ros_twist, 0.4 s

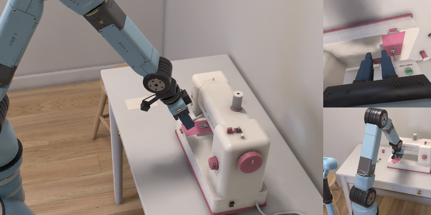R 533 -490 912, 32 -33 -89, 71 71 0, 21. Camera -658 -1043 2008, 69 37 -62, 50 -87 3

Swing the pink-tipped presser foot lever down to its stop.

twist: {linear: {x: 0.003, y: -0.004, z: -0.009}, angular: {x: 0.00, y: 0.00, z: 0.00}}
gripper: {position: 0.016}
